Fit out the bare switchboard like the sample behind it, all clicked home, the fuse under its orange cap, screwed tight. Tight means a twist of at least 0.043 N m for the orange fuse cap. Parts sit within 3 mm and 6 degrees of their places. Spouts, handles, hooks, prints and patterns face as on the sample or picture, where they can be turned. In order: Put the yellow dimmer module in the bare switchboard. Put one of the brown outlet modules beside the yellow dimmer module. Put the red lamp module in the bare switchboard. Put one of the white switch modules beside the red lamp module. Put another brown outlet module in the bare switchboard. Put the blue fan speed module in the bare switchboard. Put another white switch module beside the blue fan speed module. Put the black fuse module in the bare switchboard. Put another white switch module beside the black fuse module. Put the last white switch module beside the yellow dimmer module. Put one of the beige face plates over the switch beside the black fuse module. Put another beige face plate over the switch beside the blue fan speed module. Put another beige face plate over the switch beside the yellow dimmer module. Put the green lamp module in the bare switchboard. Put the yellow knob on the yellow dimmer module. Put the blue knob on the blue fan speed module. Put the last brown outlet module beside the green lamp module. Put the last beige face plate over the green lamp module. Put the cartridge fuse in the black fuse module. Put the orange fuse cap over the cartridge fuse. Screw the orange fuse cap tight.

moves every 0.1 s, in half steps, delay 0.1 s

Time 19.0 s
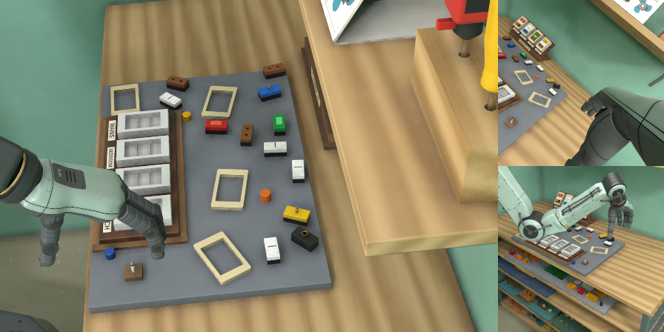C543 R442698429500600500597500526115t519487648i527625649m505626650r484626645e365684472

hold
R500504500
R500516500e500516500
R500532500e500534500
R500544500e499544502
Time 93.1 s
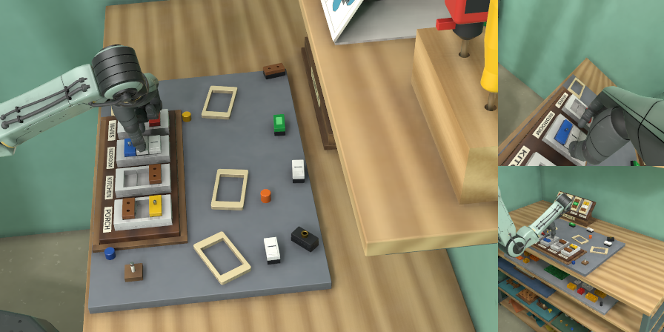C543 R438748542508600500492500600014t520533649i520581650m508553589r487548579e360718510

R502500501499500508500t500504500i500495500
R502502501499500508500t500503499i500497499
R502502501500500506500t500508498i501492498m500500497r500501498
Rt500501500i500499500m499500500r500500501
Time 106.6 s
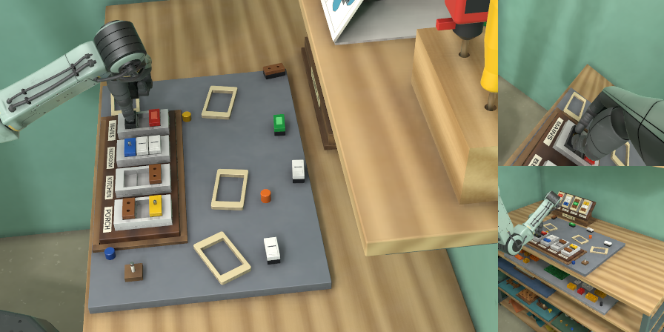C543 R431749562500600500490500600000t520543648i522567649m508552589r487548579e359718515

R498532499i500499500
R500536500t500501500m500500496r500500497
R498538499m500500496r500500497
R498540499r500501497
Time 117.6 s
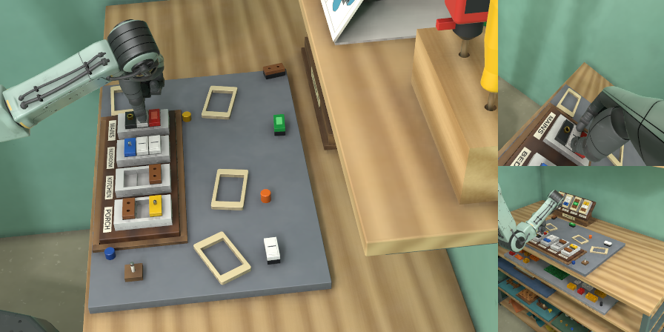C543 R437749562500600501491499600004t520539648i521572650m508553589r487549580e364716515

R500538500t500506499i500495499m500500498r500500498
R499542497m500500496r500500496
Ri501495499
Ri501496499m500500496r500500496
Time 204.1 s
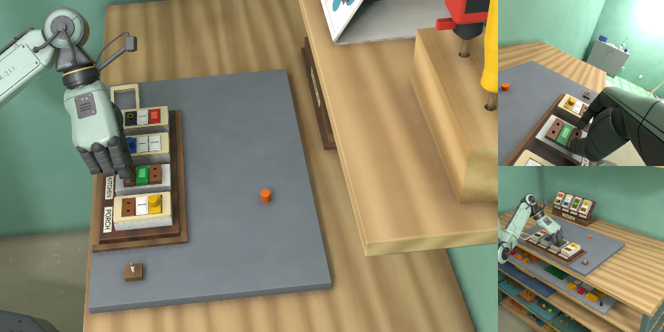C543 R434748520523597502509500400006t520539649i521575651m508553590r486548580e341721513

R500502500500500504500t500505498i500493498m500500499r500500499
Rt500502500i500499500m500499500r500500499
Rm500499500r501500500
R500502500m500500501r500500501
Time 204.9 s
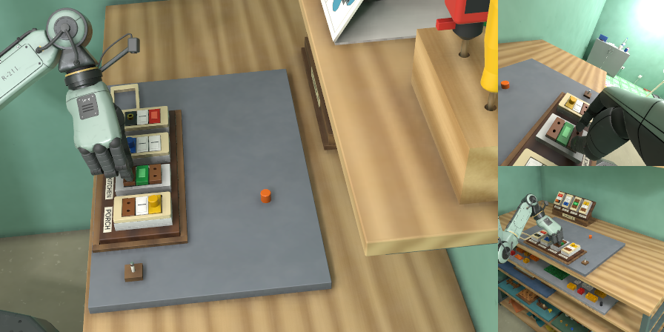C543 R434749520521598502509500400003t519540649i521572650m508552590r486548580e342721513

R501524498
R501532498
R503538499
R503540499i499501500
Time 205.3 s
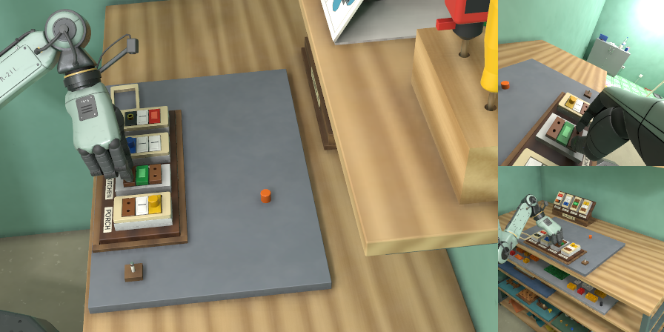C543 R434749520522597503509501400003t519540649i521572650m508552590r486548580e341721513

R502542501
hold
hold
R501514503497498503500t501498500i500502500
R500486511497492503500t501493500i499506500
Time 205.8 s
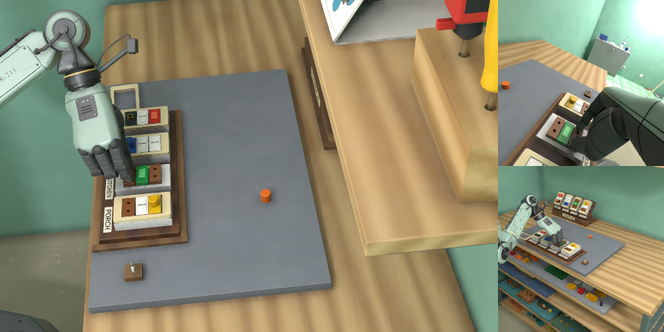C543 R434749520522597503509501400003t520541648i521572650m508552590r486548580e341721513

R499468538497474503500t500488500i498511499
R491460563498458506500t500488500i499511500
R485474574495452507500t500489500i499510500m500500499
R487490574495450507500t499490500i499510500
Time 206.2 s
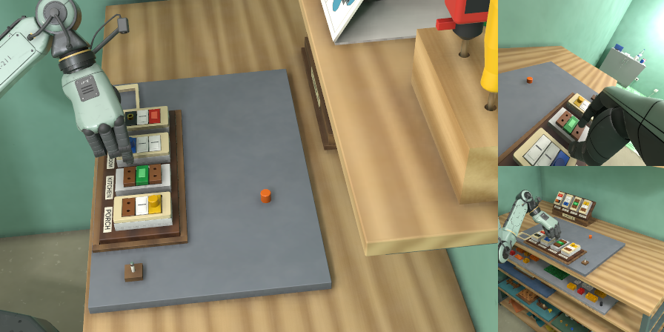C543 R433743530517598505531499405020t520529648i520583650m508552590r486548580e341721514

R492500574495448507500t499490500i499510500
R492502574493448508500t500489500i500511500
R489500575491450507500t500489500i500511500
R488498577491450507500
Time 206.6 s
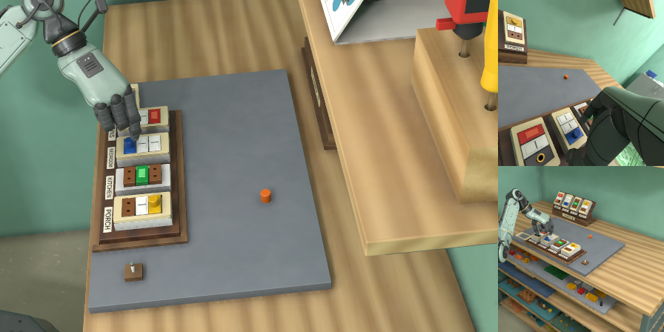C543 R430743547510599504565497424038t519517648i519596650m508552589r486548580e340721514

R488500577488450508500t500495500
R491502576486452508500
R492500574486452508500
R489500575486452510500
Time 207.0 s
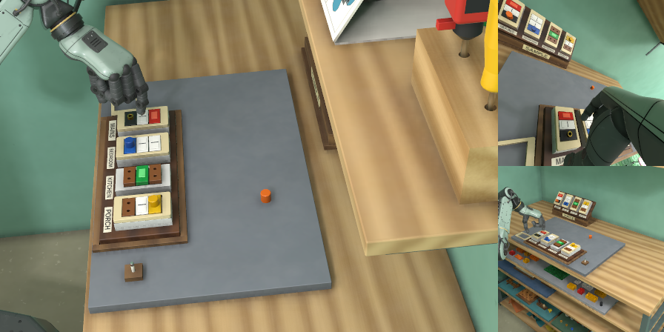C543 R428743563504600496589495454047t519510649i519601650m508552589r486548580e341720518

R487502574484452509500
R490504573483452506500
R490514573483454506500
R489528569485456507500
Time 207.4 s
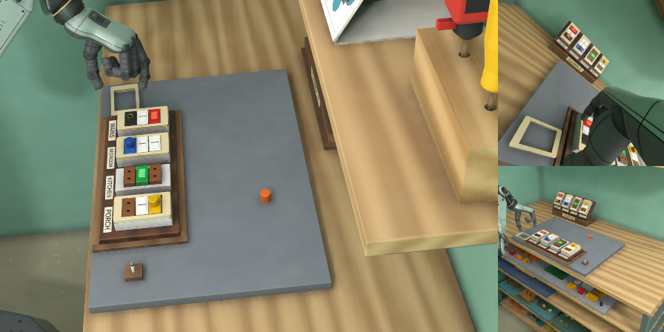C543 R425743579501598482599497490048t519510649i519601650m508552589r486548580e345719524

R491540552488466504500
R494542534493478502500
R497528514497488501500
R499510502
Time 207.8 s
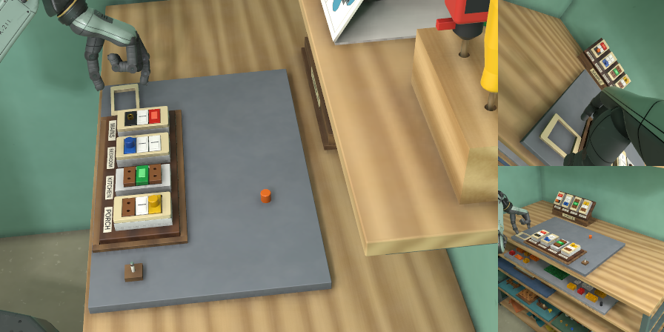C543 R424751589503596474599500513048t519510649i519601650m508552589r486548580e346719528

hold
hold
R500512500
R498522499
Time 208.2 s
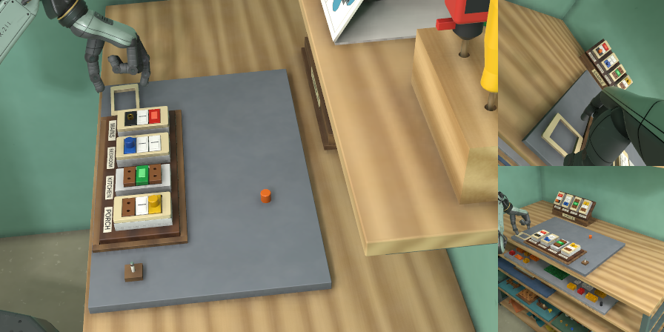C543 R424752589504597474599500514048t519510649i519601650m508552589r486548580e345719527

R498528499
R500530500
R500528500
R500522500t500503500i500498500
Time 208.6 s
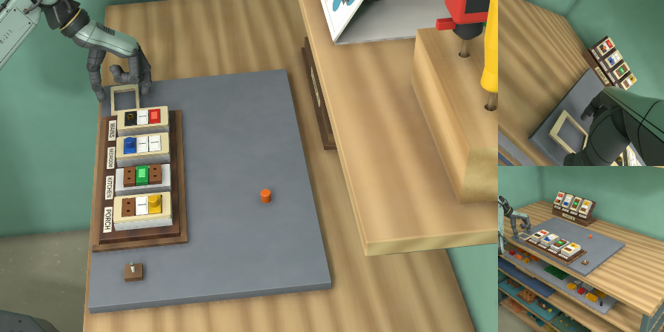C543 R423758589503596474599500514048t519510649i519601650m508552589r486548580e345719526

R500514500t500507500i500494500
R500508500t500510500i500491500
Rt500513500i500488500
Ri501488500
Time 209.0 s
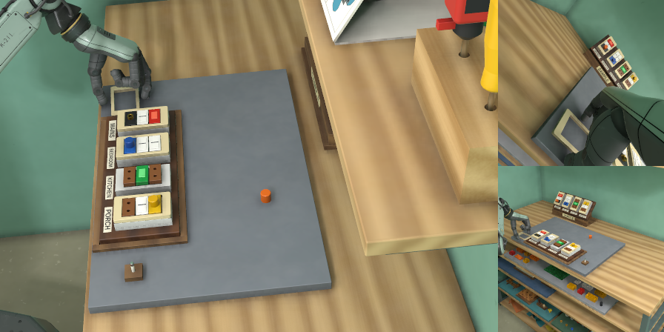C543 R423760589504597474599500514045t519512649i518599650m508552589r486548580e344719526

Rt501513500i501488500
Rt501511500i501495500
Rt502505500i501494500
R499508497t502502500i501496500r500500499
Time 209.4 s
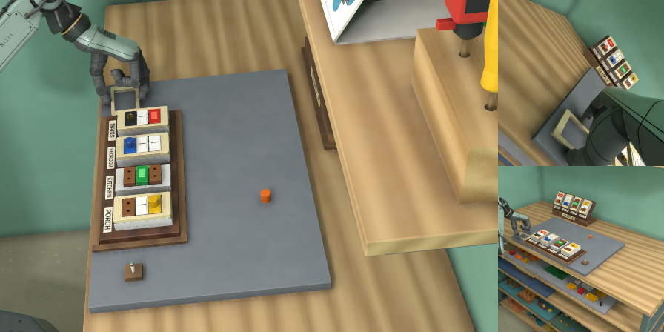C543 R424760590504597474599500514035t518519649i519593650m508552589r486548580e344719526

Rt502505499i502492499m500500497r500500497
Rm500500496r500500496
Rt501507499i501492499
Rm500500496r500500496
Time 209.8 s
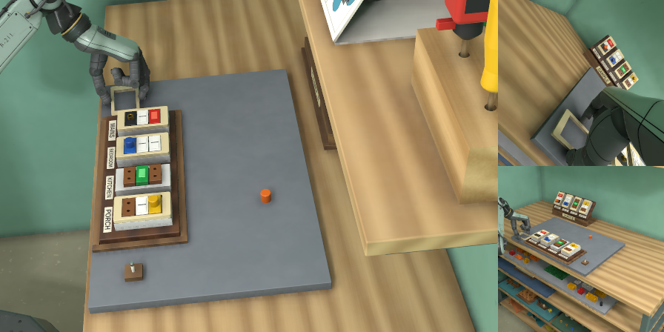C543 R424760589504597474599500514035t518518649i519592650m508552586r486549577e344719526

R499504497
R500482496499498502500
R502452490500494500500m500500498r500501498
R506424472500480500500t501506500i501494500
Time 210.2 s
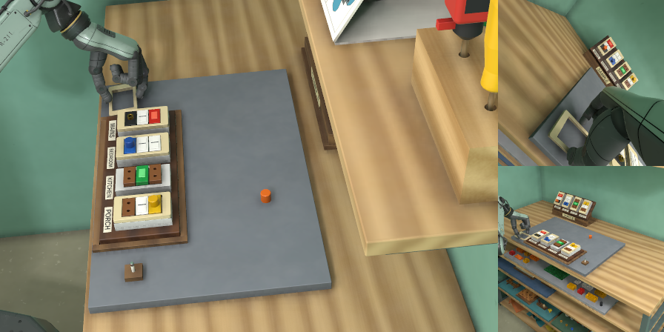C543 R424757589504597474599500515027t519523648i520587649m508552583r486549574e344719526

R511418448500468500500t501505500i501494500m500501498r500501498
R513444432500460500500t500498501i500502501m500500508r500499507
R509478452500470500500t500500501i500502501
Ri499503500m500500503
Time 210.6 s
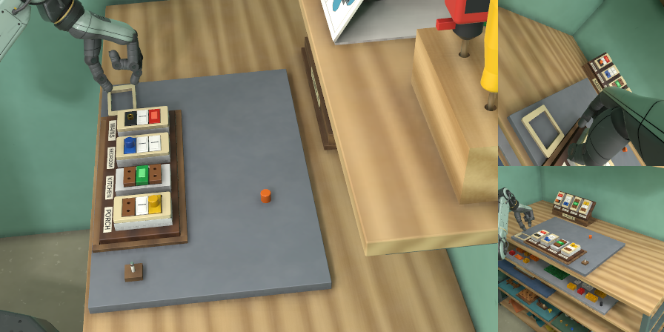C543 R426743578510597476592500538023t520526649i520584650m508552585r487549576e341720518

Rt500502500m500500502
Rt500501500
R494498515500510500500t500497499i500504500
R488494532500522500500t500493500i500507501
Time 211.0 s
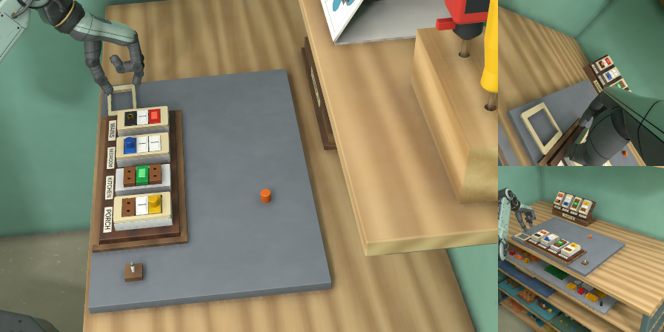C543 R426744578510597476592500539023t520527649i520585650m508552589r486548580e340721517

R485508546500528500500t500490500i500510500
R484530549498530499500t500489500i500511500
R486540537497524501500t500489500i500510500
R492538522500516500500
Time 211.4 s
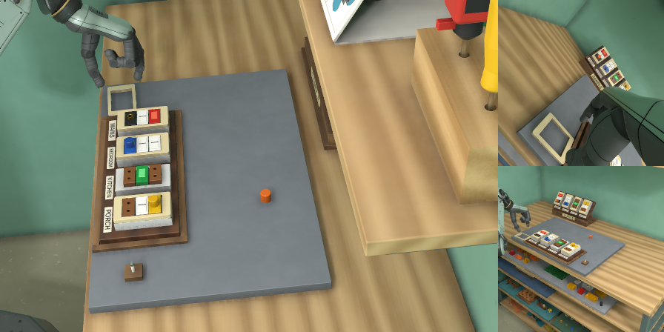C543 R423747588505596474598500520039t519516649i520597650m508552589r486548580e344719524

R497526507t500496500
hold
R500500500
hold
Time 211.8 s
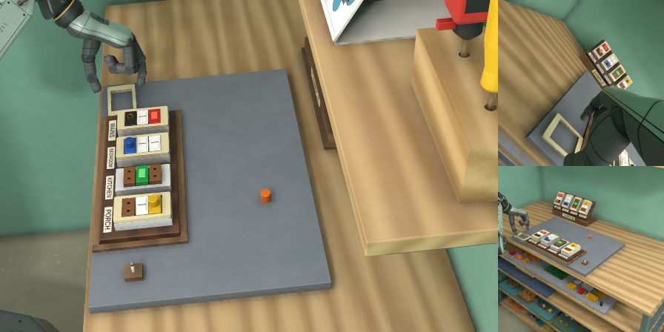C543 R422752589504597474599500515047t519510649i520601650m508552589r486548580e345719526

hold
R500508500
R500518500
R500526500
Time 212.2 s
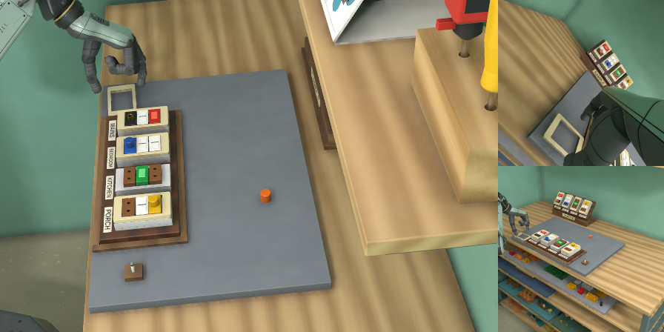C543 R422753589504597474599500515047t519510649i520601650m508552589r486548580e344719526

R498530499
R498528499
R500524500t500501500
R500516500t500505500i500497500
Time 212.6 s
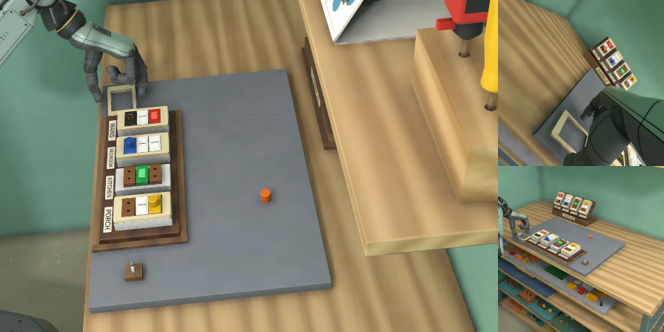C543 R422759589504596474599500515047t519510649i520601650m508552589r486548580e344719525

R500510500t500508500i500494500
Rt500511500i500490500
R499504497t500511500i500489500
Rt500499500i500489500
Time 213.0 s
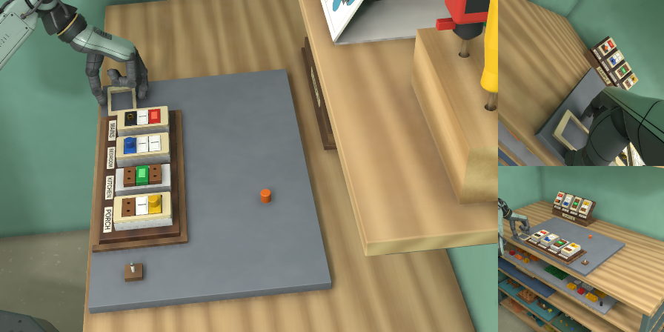C543 R422760590505597474599499515040t519516649i519598650m508552589r486548580e343719525

Ri501489500
Rt500502499i501498499
Rt500509499i501493499m500500497r500500498
Rm500499496r500500496
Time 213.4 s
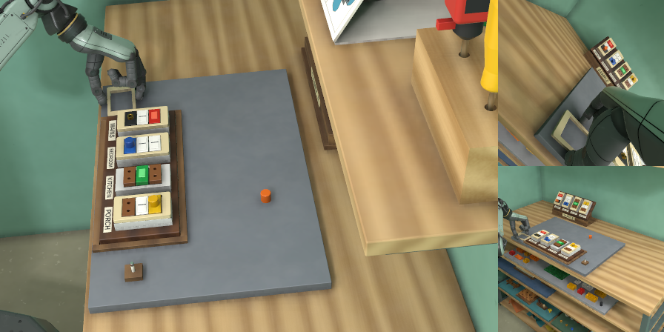C543 R422760589505597475599499515038t520515649i519592650m508552589r486548580e343719525

hold
R501504498499500502500m500500496r500500496
Rr500501497
Rm500501497r500501497
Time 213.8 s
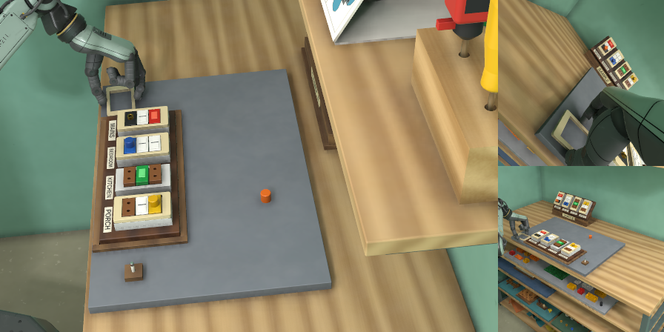C543 R422760589504597475599499515035t520517649i519591650m508552584r486549575e343719525

R500502500
R500498500
R502494501
R502488501t500508499i501494499m500501499
R499482502
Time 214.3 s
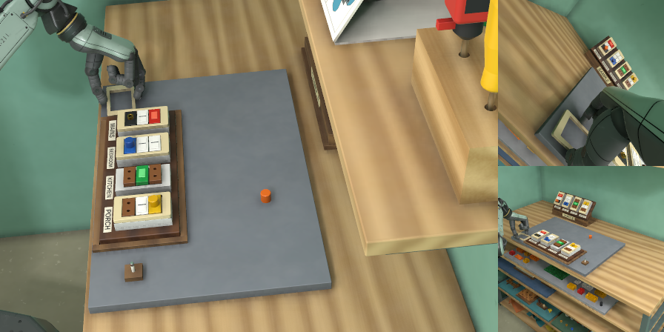C543 R422760590504597474599500515034t519518649i519591650m508552582r486549573e344719525

R499480504
R499476502
R500474500t501507500i501495500
R503462493500496500500t501506500i501495500m500500499r500501499
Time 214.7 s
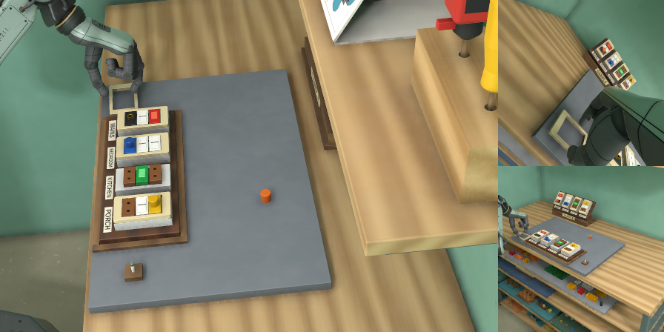C543 R422755590504597474599500515026t520525648i520585649m508553581r486549573e344719526

R504454484500490500500t500498501i500502501m500499508r500499507
R502470488t499500501i499501501
Rt499501500i499499500
Rt500501500i499500500
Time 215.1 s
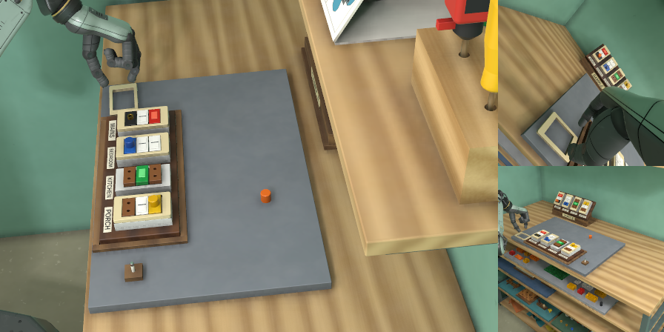C543 R422748588505597475598500519023t520526649i520585650m508552587r487548578e344719525

R499500502500498500500t500499500i500502500
R498502506504480501500t500494500i500506500
R498506512506462502500t500491500i500509500
R497510514507454503500t500489500i500510500
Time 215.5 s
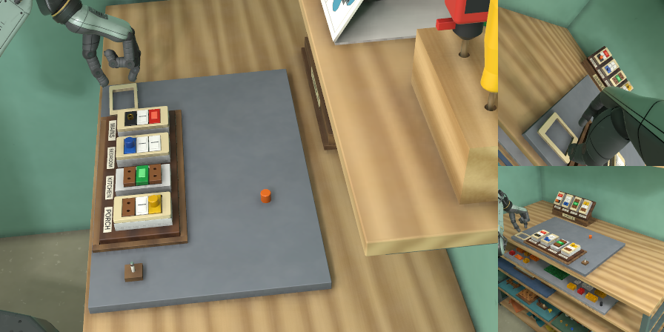C543 R422748589506597476597500526024t519526649i520586650m508552589r486548579e343720524

R496510516509450503500t500489500i500511500
R498510516509450505500t500489500i500511500
R498508516509452505500t500488500i500511500
R498508516509452505500t500488500i500511500
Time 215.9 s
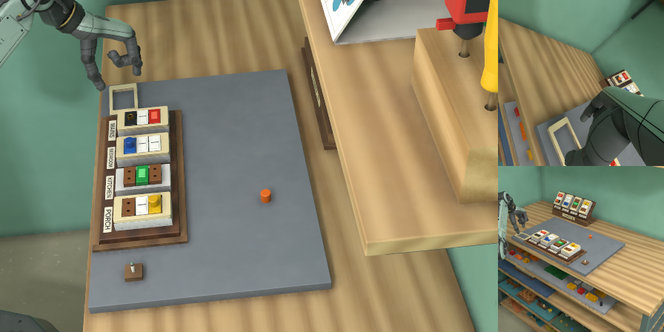C543 R422750593511598484581501559043t519513649i520599650m508552589r486548579e341720518

R498510516506450507500t500488500i500511500
R498510516506450507500t500489500i500511500
R500508517506452507500t500489500i500511500
R500510517505452508500t500491499i500508499
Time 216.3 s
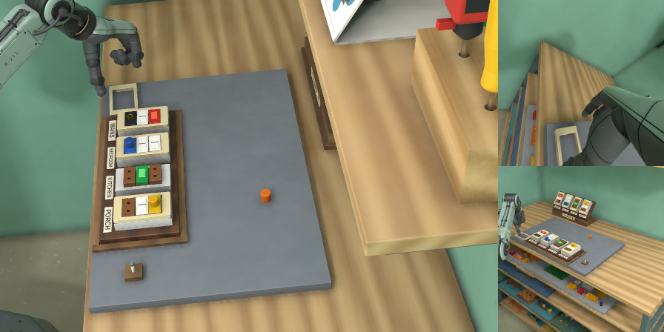C543 R421752597511599493553500585065t519499649i520614650m508552589r486548579e342720517

R500510517503452510500
R500508517503452510500t500498500
R500508517503452510500i500501500
R500508517501452509500
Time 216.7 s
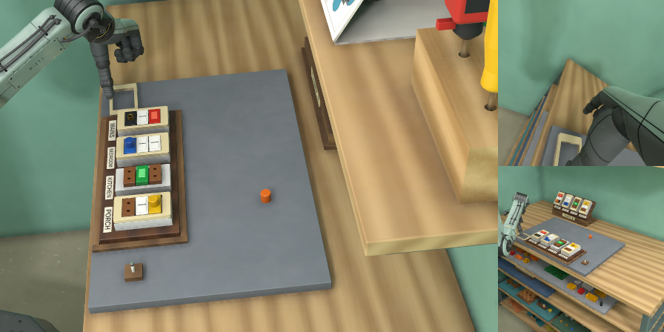C543 R421754601506600499519500598078t519490648i520622649m508552589r486548579e350719521

R500510517499454508500
R499518515500470506500
R498524510
R497522507
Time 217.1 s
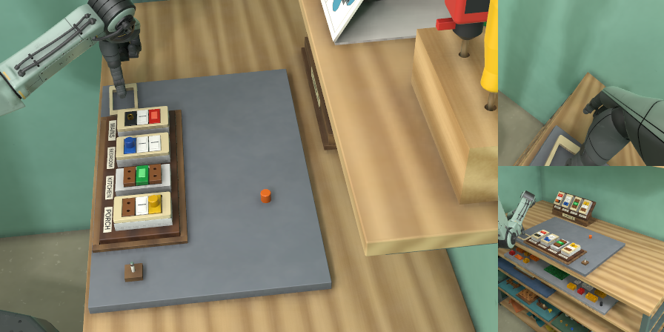C543 R421757605501600500487500599078t519490648i520622649m508552589r486548579e360716527

R498516512
R497510518
R497504525
R495502530
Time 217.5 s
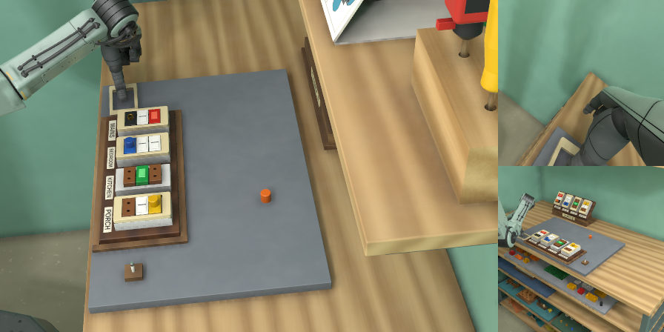C543 R420761607500600500487500599078t519490648i520622649m508552589r486548579e360716528

R494500534
R496500533
R497500531
R497500526t501501500
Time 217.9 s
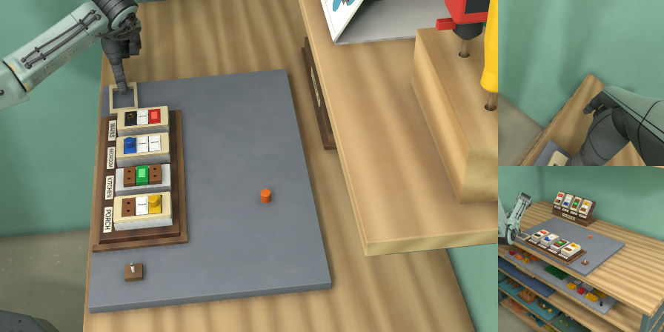C543 R419761614500600500487500599079t519489648i520622649m508552589r486548579e362714532

R496500518
R497498507
R501492498
R503474486
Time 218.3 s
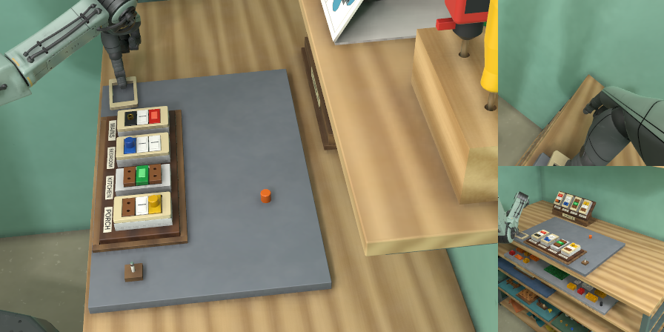C543 R418761619500600500487500599078t520490648i520622649m508552589r486548579e362714534

R504456472
R507458441
R512470411
R513486413
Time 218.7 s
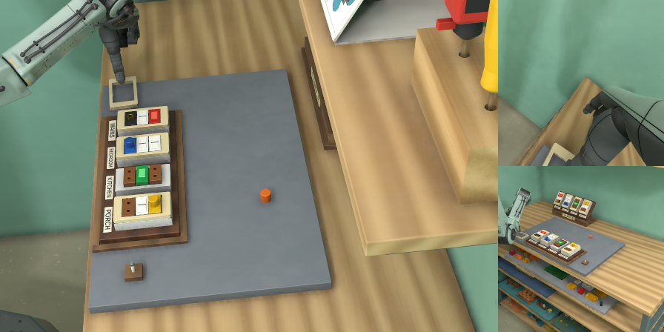C543 R419753611500600501487500599078t520490648i520622649m508552589r486548579e362715531

R511496431
R507502460
hold
hold
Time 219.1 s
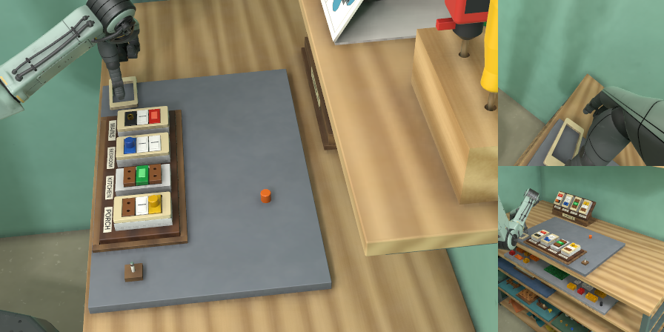C543 R421751596500600501487499599078t520490648i520622649m508552589r486548579e359717524

hold
R501500496
R502502494500498500500
R501510496
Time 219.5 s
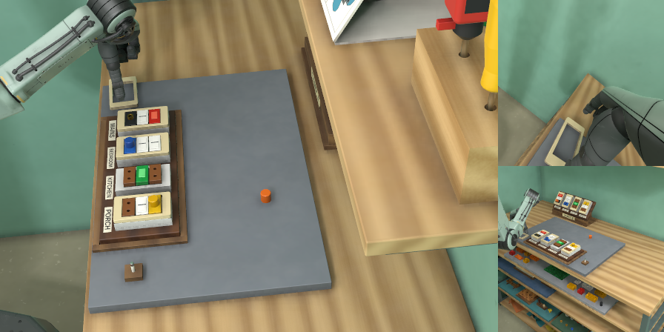C543 R422752596500600500487500599078t520490648i520622649m508552589r486548579e359717524

R501522498
R500530500
R500530500
R500526500
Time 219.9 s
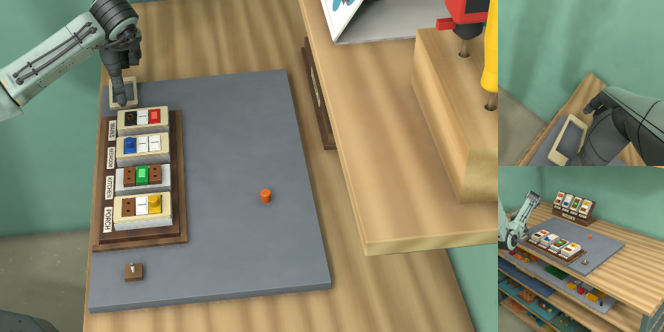C543 R422756596500600500486500599078t520490648i520622649m508552589r486548579e359717524

R500522500t500504501i500497501
R498516499t500507501i500494501
R498510499t500511500i500491500
Rt500511500i500490500
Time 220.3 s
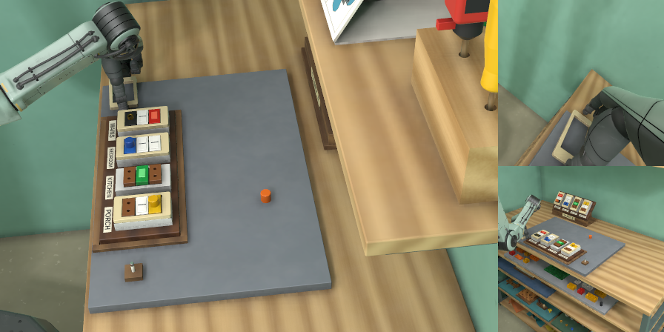C543 R422761596500600500486500599074t520493649i520619650m508552589r486548579e358717523

Rt500503501i500501500
Rt500509501i500496501m500500498r500500498
Rt500512501i500491501m500500496r500500496
Rt500514501i500489501
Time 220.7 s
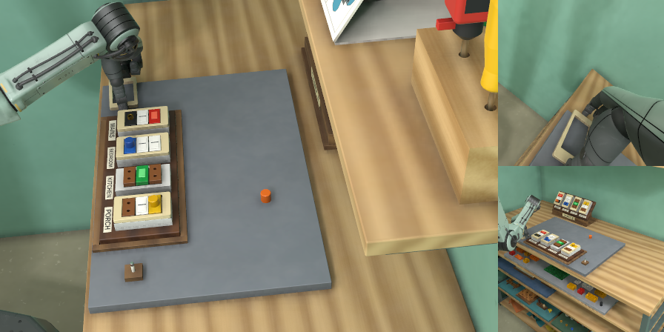C543 R422761596500600500486500599068t520496649i519614651m508552589r486548579e358717523

Rm500500496r500500496
Rm500500496r500500497
Rm500500496r500500497
Rm500500496r500501497
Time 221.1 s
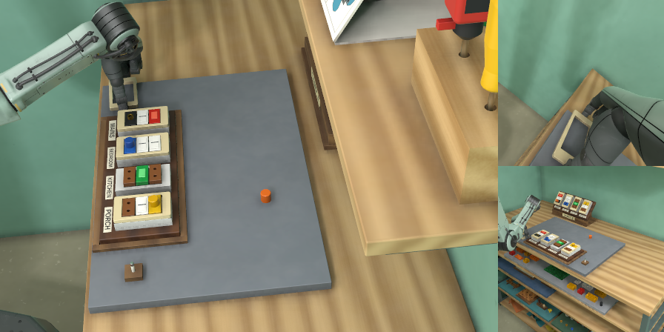C543 R422761595500600500486500599066t520497648i519611651m508552584r487549574e358717523

Rm500500496r500501497
R500498500
R501478498500502500500m500500497r500501497
R503454493500506500500
